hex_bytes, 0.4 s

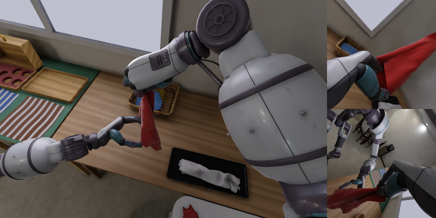R -37 335 299, -23 90 36, -94 -11 -32, 0, tips 19 47 154, 30 62 155, 6 61 155. L -50 598 293, 97 12 -22, -22 1 -97, 68, tips 21 -14 153, 30 -102 154, 5 -102 155. Base. Camera 777, 6 81 58, 100 -7 0

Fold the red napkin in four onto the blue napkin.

800800800800800800FF880080080080080080080080080080D81E8497AA8377F96E6800800800800800800800800800800800800
